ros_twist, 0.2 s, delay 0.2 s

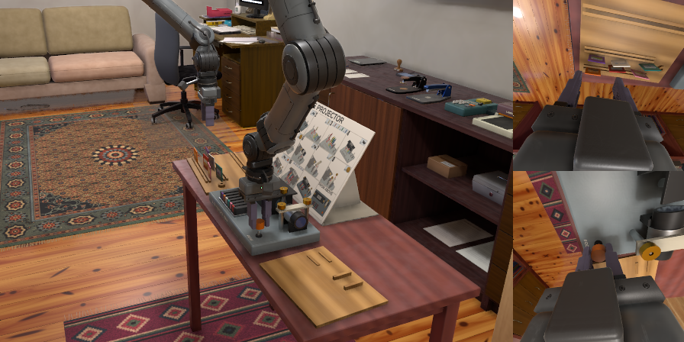R 106 -187 78, -1 0 -100, 98 -17 0, 26. L 267 398 171, 0 0 -100, -27 -96 0, 59. Base. Camera -540 -1175 718, 50 77 -39, 84 -54 1

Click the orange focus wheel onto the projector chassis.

right_twist: {linear: {x: 0.001, y: 0.002, z: -0.041}, angular: {x: 0.00, y: 0.00, z: 0.00}}
right_gripper: {position: 0.000}
left_twist: {linear: {x: 0.000, y: 0.000, z: 0.000}, angular: {x: 0.00, y: 0.00, z: 0.00}}
left_gripper: {position: 0.059}
cmd_vel: {linear: {x: 0.000, y: 0.000}, angular: {z: 0.00}}
